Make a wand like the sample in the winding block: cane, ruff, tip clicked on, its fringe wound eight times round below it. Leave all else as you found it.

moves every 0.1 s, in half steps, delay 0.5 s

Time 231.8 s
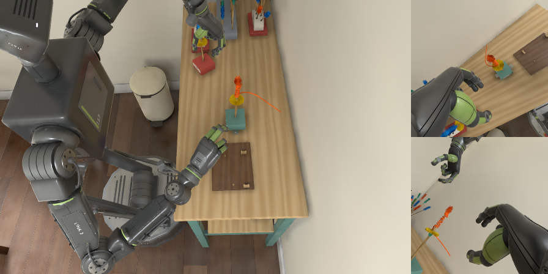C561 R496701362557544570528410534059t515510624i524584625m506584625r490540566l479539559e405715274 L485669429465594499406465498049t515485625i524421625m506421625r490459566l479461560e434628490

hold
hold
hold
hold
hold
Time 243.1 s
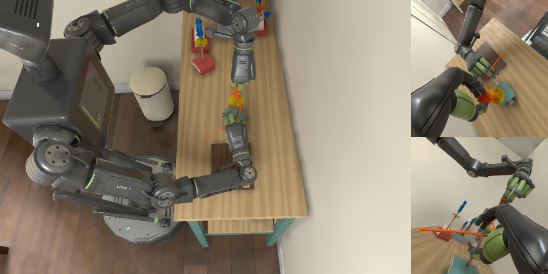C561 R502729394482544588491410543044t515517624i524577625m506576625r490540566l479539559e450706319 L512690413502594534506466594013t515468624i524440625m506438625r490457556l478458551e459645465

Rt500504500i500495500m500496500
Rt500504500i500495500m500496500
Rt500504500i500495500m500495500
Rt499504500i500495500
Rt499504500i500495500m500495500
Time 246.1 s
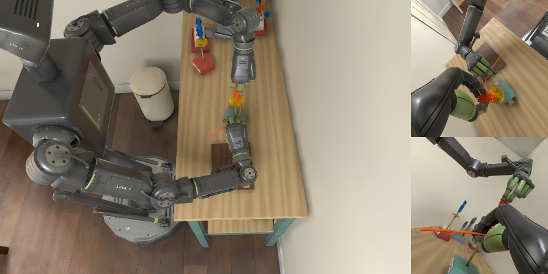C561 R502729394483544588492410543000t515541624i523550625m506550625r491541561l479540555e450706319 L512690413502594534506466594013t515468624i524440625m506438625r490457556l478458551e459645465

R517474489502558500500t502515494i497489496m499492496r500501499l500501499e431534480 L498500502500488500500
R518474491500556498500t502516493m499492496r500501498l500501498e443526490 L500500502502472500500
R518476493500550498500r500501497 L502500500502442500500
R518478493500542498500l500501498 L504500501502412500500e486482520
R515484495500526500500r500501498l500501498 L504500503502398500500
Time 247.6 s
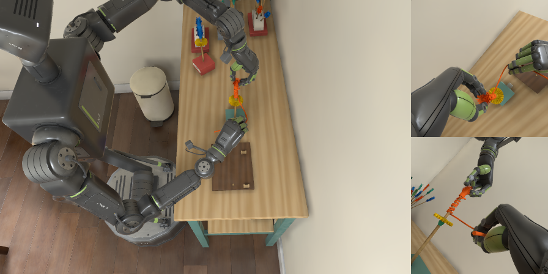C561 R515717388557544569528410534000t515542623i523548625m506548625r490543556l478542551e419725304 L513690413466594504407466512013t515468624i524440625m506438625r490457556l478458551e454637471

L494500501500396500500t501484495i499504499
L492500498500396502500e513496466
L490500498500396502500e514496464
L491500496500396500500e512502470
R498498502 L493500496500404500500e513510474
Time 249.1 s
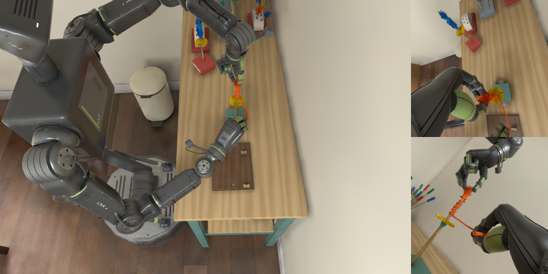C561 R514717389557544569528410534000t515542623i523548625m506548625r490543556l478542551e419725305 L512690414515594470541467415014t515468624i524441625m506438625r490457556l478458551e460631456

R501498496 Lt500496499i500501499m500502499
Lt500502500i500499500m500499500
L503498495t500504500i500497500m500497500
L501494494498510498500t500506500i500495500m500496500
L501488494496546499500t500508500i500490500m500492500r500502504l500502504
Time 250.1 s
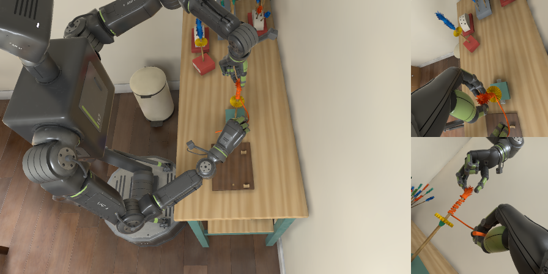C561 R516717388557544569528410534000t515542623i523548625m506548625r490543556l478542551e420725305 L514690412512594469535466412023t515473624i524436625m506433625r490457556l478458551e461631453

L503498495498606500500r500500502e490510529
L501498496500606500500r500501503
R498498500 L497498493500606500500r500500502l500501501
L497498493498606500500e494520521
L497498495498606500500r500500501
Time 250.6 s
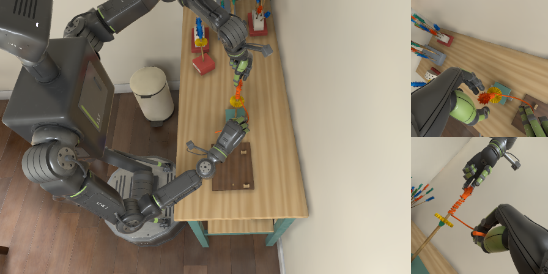C561 R516717388557544569528410534000t515542623i523548625m506548625r490543556l478542551e420725305 L514688412480594472447466422034t515478624i524429625m506429625r490459563l478460557e458630461

L497498495498606500500l501500501
L495498493498608500500e506524499
L495498495500608498500
L493504494500606498500
L493512496500606500500t500497500i500503500m500503500
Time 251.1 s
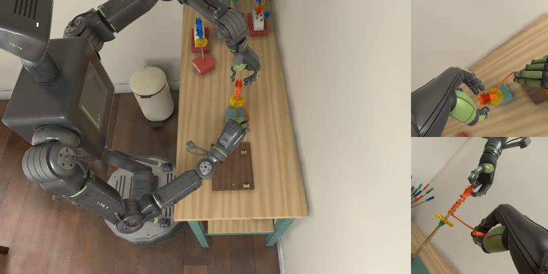C561 R516718388557544569528410534000t515542623i523548625m506548625r490543556l478542551e420725305 L514688411465594501406465503034t515478624i524429625m506429625r490459566l478461559e455634467

L492510498498608500500t501496500i500501500m500501500r500500499e515520477
R498500500 L492502498498600500500t500496500i500503500m500503500r499500500
L494498501500562500500t500496501i500505501m500504501
L494500501t500496499i499502500m500502500r500500499l500500499
Lt500497500i500503500m500503500r501500500l500501500
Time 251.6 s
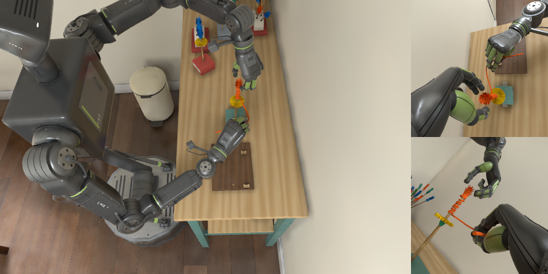C561 R516718388557544569528410534000t515542623i523548625m506548625r490543556l478542551e420725305 L514689411483594530453465581034t515478624i524429625m506429625r490460566l479461560e457641467

L498500502t500495500i500506500m500505500
R493496503 L495500505500488500500t500498500i500504500m500504500
R491496506 L493498507500472500500t500497500i500505500m500505500
R492498509 L494498507500442498500t500496499i500501499m500501499l500499500
R494498507 L497498505502412498500t501489497i499504499m500504498r499500497l500499498e485484525
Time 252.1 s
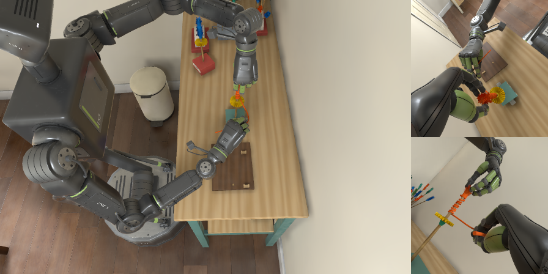C561 R516718388557544569528410534000t515542623i523548625m506548625r490543556l478542551e420725305 L514690411502594534506466594024t515472624i524434626m506433625r490460566l479461560e460644463

L499498504502398500500t502482495i499506498m500506497l501500497
R496496501 L502498502500396500500t502484495m500508497l501500497
L502498502500396500500t502484495i499508497m500510496r500500497l501499497e490478510
R498498500 L499498504500396500500l501499497
R498498502 L500498502500396500500r500500497
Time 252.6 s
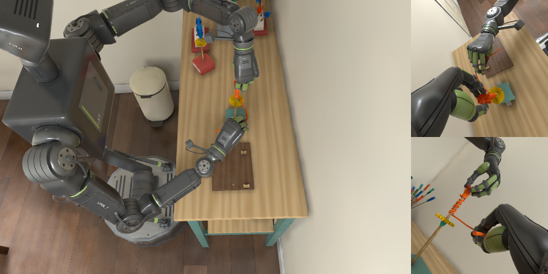C561 R515718389557544569528410534000t515542623i523548625m506548625r490543556l478542551e419725305 L513691413491594533475466591017t515470624i524438625m506437625r491460566l479461560e458644467

L499498504502396500500i499507498r500500497l500500498e503476486
R498496502 L497498504502396500500
L497498504500396500500m499511496r500499497l500500498
R498498502 L495498503500398500500e509484475
L495498503502398500500
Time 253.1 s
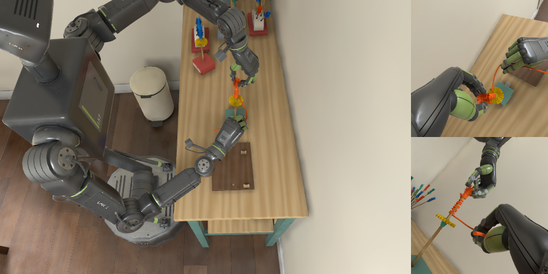C561 R514718390557544569528410534000t515542623i523548625m506548625r490543556l478542551e419726305 L512691413468594510411466530015t515467624i524439625m506436625r490460561l479460555e454638471

R498498502 L493498503502396500500r500499499l500499499
L494498501500396500500e515494466
R498496502 L494498501500396500500
L492498500500396500500r499499499l500499499
R498498502 L492500498500396500500e513500468
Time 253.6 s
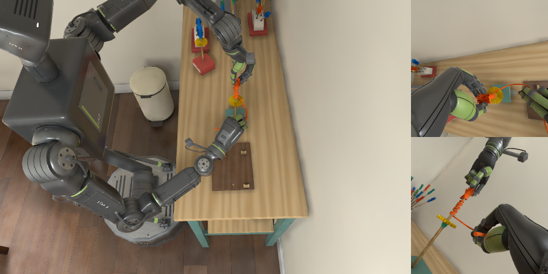C561 R514718391557544569528410534000t515542623i523548625m506548625r490543556l478542551e419726306 L512691413473594479426466442014t515467624i524439625m506436626r490459557l479460552e455633468

R498498502 L493498496500404500500
L495498497500442500500
L498498500500480502500
hold
hold
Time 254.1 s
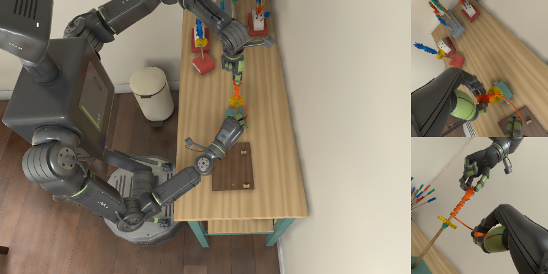C561 R514718391557544569528410534000t515542623i523548625m506548625r490543556l478542551e419726306 L512691413503594466508466406014t515467624i524439625m506437626r490458556l478459551e458632460

R501498496 L503498496498544500500
R504498493 L510498492498582500500
R504498493 L510500492500572498500
R503498495 L507498493500546498500t502488496i499504499m500508496r500499500
L504498493498522500500t500496499i500502500m500503499
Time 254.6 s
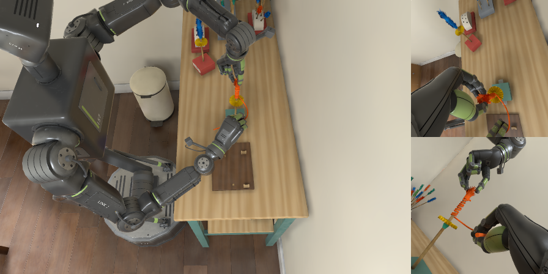C561 R514718391557544569528410534000t515542623i523548625m506548625r490543556l478542551e419726306 L512690413514594469541466415014t515467624i524439625m506436626r490458556l478458551e460632456

L501496494498508500500t499501500i500499500m500499500r500501500
Lt499503500i500498499m500497500r500501500
L499494496500506500500t499505500i500496500m500494500e498492498
L498488498498542500500t499509500i500491500m500491500r500501504l500501504e494490509
L500484498498582500500m501494500l500501503e489494522
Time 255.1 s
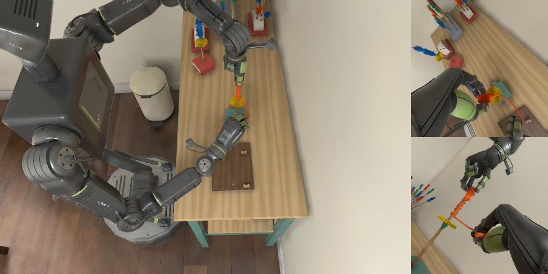C561 R515718390557544569528410534000t515542623i523548625m506548625r490543556l478542551e420725306 L514690412497594467494467406015t516468624i524439625m505436626r490458556l478458551e459632457

L502488500498598500500t500505500i499495500m501498500r500501508l501502506e488502528
L502494498498602500500t500501500l500501503e490508529
L501498496500602500500l500500503
L499498494500602498500r500500502l500500502
L499498494498602500500e494516521
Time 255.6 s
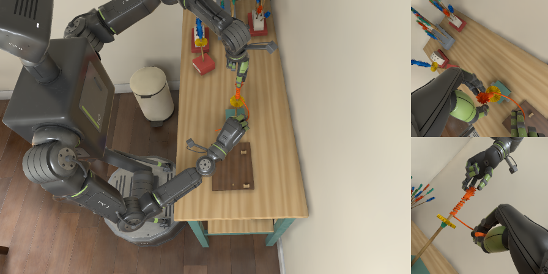C561 R515718390557544569528410534000t515542623i523548625m506548625r490543556l478542551e420725306 L514689411489594467472465411029t515475624i524432625m505429626r490459558l478459553e459631458

L499498494498602500500r500500501
L497498493500602500500l501500501
L495498495500604500500
L495498495498604500500e504520501
L495498495498602500500l500501501
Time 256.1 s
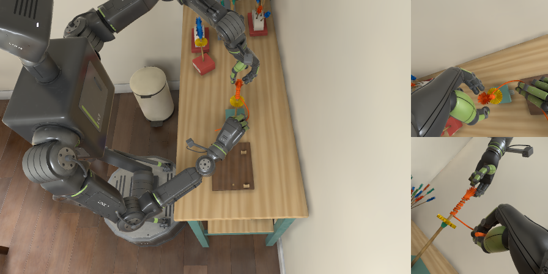C561 R515718390557544569528410534000t515542623i523548625m506548625r490543556l478542551e420725306 L514688411467594490410466473034t515478624i523429625m506428626r490460565l478460558e456633466

L493504494498602500500
L493512496500604500500t500497500i500503500m500503499
L492508498500604498500t501495499i500501500e513520478
L492502498498596500500t500496500i500504500m500505500e511510476
L494498501498560500500t500496500i500509500m500504500
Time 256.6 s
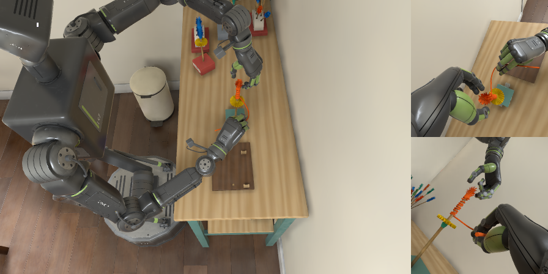C561 R515718390557544569528410534000t515542623i523548625m506548625r490543556l478542551e420725306 L514688411473594522427465559034t515478624i523429625m506429626r490460566l479460559e456638468

R498498500 L494500501i500507500m500504500
R498498500 Lt500497500m500505500
L498500502502498500500t500496500i500503500m500505500
R494498507 L495500505502488500500m500504500
R489498514 L493498507500472500500t500501500i500499500m500501500
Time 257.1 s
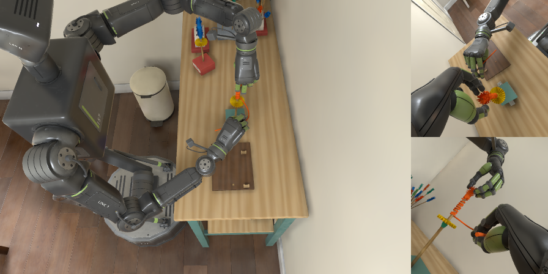C561 R515718390557544569528410534000t515542623i523548625m506548625r490543556l478542551e420725306 L514690411501594534503466594026t515473624i523432625m506432625r490460566l478461560e459644464

R489496516 L494498509500440500500t501494498i500502499m500503499r500500499l501499499
R492496517 L497498505502412498500t501487496i499505498m499506497r500500497l501500497
R496496511 L499498504502400498500t502483495i499507498m499508497e485478521
R497496505 L502498502500396500500m499508496r500500497l501500497
L502498502500396500500i499506498m500509496r500500497l501499497
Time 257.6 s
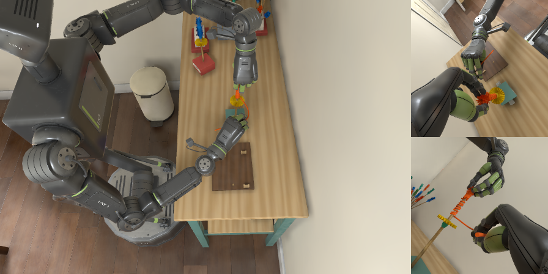C561 R515718391557544569528410534000t515542623i523548625m506548625r490543556l478542551e420726307 L513691412500594534500466594017t515471625i524439625m506438626r490460566l478461560e459644464

R498498502 L500498502500396500500t501486496m500510496
R498498502 L500498502500396500500t500491497i499503499m500507497r500500497l500500498e499476494
R497498504 L499498504502396500500r500499497l500500498
L497498504502396500500t500490497l500500498
R498496502 L496498501500396500500r500499497l500499498e506482481
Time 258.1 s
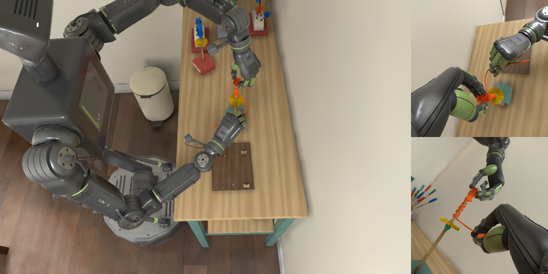C561 R514717394557544569528410534000t515542623i523548625m506548625r490543556l478542551e420726308 L512691413476594525435466568014t515468624i523441625m506437626r490460563l479461557e455641470

R498496502 L495498503500396500500
R498498502 L495498503502396500500
R495498503 L495498503502396500500r500499499l500499499e513490468
R495498503 L494498501500398500500t501488497i500503499m500508497
R497496504 L492498500500398500500t501486496i500504499l500499499
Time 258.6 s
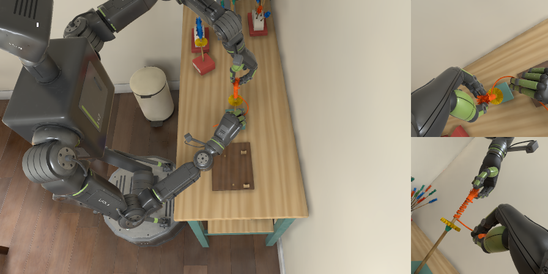C561 R513717395557544569528410534000t515542623i523548625m506548625r490543556l478542551e420726309 L512691413466594494407466484014t515469624i523441624m506438625r490459559l479460553e454635470

L492500498500396500500t501490498i500502500m500507498r499499499e515500466
R497498504 L494500499500396500500t501488496i499503499m500508497e513498468
L494500499500404500500t501486496i499504499e510496471
R498498502 L494500499500440500500t501484495m500509496r500499500
hold
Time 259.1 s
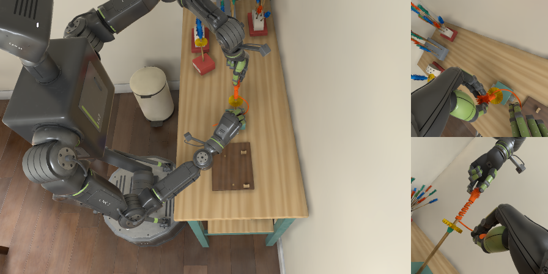C561 R513717396557544569528410534000t515542623i523548625m506548625r490543556l478542551e420726309 L512690413490594468471466411014t515469624i523441624m506438625r490458556l478459551e457632463

hold
L498500498498500500500
hold
R498498498 L500500498500508500500
R502498488 L505500495500542500500
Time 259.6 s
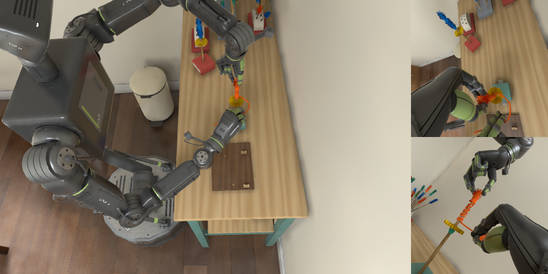C561 R513717397557544569528410534000t515542623i523548625m506548625r490543556l478542551e420726310 L512690413514594470539466414014t515469624i523442625m506438625r490457556l478458551e460631456

R506498479e504498491 L510500492498572500500
R507500477e504498489 L510500492498566500500
R506500481e504498493 L508500491498546500500t500488497i499503499m500507498
Re502498498 L504498493498524498500t499496499i500501499m500502499
R499496496 Lt498502500i500499500m500499500
L499496496t498504500i500498500m500497500
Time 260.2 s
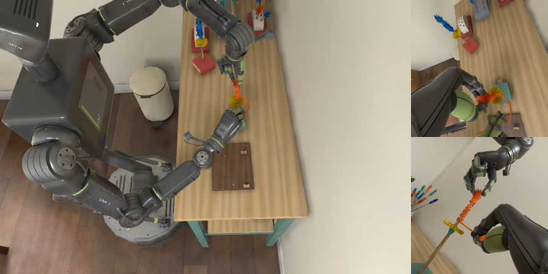C561 R513717396557544569528410534000t515542623i523548625m506548625r490543556l478542551e420726309 L512690413510594468529467410013t515469624i523442625m506438625r490457556l478458551e460631456

L499494496498508500500t499506500i500496500m500495500
R498498500 L500488498498544500500t499509500i500488500m501491500r500502503l500502504e494492509
L502484498500584500500t500506500i500490500m501493500r500503504l500501503e490492520
L500488498500600500500m501496500r500502507l501502506e488498526
L501494496498602500500r500500504l501500504e490506529
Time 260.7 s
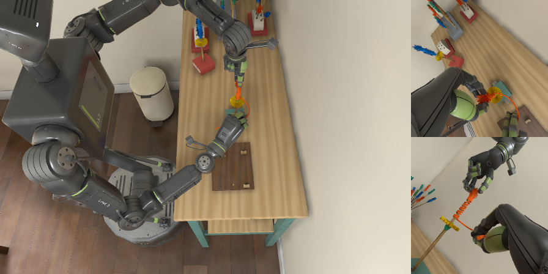C561 R515717393557544569528410534000t515542623i523548625m506548625r490543556l478542551e420725307 L514690412499594466496466406015t517469624i524440625m505437625r490457556l478458551e459631457

L503498496498604500500r500500503
L501498494498604500500r500500502l500500502
L499498494500604500500r500500502e494518521
L497496493500604498500r500500502
L497498493498604500500r500500502l500500501
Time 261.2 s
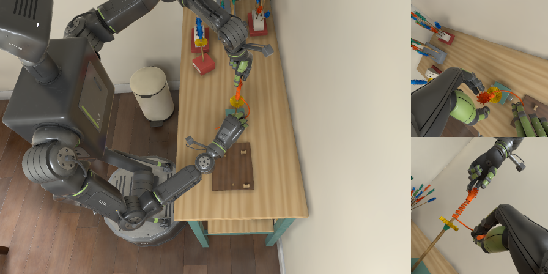C561 R515717392557544569528410534000t515542623i523548625m506548625r490543556l478542551e420725307 L514688411484594470458466416033t515478624i524430625m506429625r490459559l478460554e457630461

L495498495498604500500e503522507
L495498497500604500500
L495498495500604500500
L493508494498604500500l501501501
L493512496498604500500t500497500i500503500m500503500e511524484
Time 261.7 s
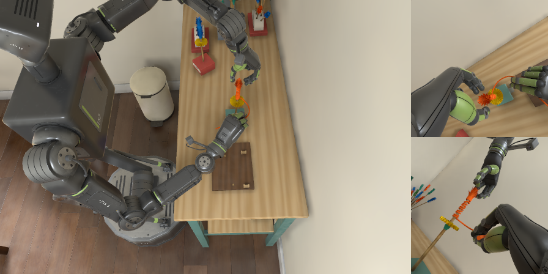C561 R515718393557544569528410534000t515542623i523548625m506548625r490543556l478542551e420725307 L514688411466594496407465489034t515478624i524429625m506428625r490459564l478460558e455634468

L492508498500604500500t500496499i500501500m500502499l501500500e513516476
L492500498500596498500t500496500i500503500m500504500e516516473
L494498499498560500500t500496500i500505500m500501500e510510482
L496500501500522500500t500496500i500501500m500502500r500500499
R498498500 L497500504t500498500i500503500m500504500r500501500
